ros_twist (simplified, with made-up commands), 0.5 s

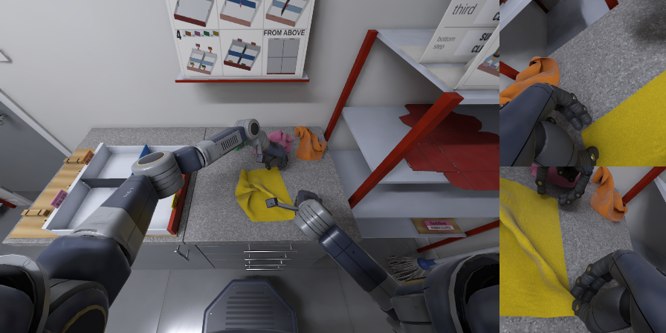R 376 -168 38, 0 0 -100, 94 -34 0, 0, tips 16 43 122, 24 58 124, 6 57 124, -10 43 56, -22 42 51. L 580 -105 25, 0 0 -100, -17 99 0, 29, tips 15 -25 124, 24 -68 125, 6 -69 126, -10 -40 66, -22 -39 59. Base. Head 0 52. Camera 109 -1 634, 61 0 -79, 0 -100 0

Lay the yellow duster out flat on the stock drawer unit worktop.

right_twist: {linear: {x: 0.000, y: 0.000, z: 0.000}, angular: {x: 0.00, y: 0.00, z: 0.00}}
right_gripper: {position: 0.000}
right_thumb: {thumb_x: 0.000, thumb_y: 0.000, thumb_z: 0.000}
right_index: {index_x: 0.000, index_y: 0.000, index_z: 0.000}
right_middle: {middle_x: 0.000, middle_y: 0.000, middle_z: 0.000}
right_ring: {ring_x: 0.000, ring_y: 0.000, ring_z: 0.000}
right_little: {little_x: 0.000, little_y: 0.000, little_z: 0.000}
left_twist: {linear: {x: 0.001, y: -0.001, z: -0.015}, angular: {x: 0.00, y: 0.00, z: 0.00}}
left_gripper: {position: 0.027}
left_thumb: {thumb_x: 0.000, thumb_y: -0.002, thumb_z: 0.000}
left_index: {index_x: 0.000, index_y: 0.000, index_z: 0.000}
left_middle: {middle_x: 0.000, middle_y: 0.000, middle_z: 0.000}
left_ring: {ring_x: 0.000, ring_y: 0.000, ring_z: 0.000}
left_little: {little_x: 0.000, little_y: 0.000, little_z: 0.000}
cmd_vel: {linear: {x: 0.000, y: 0.000}, angular: {z: 0.000}}
head: {pan: 0.00, tilt: 0.00}
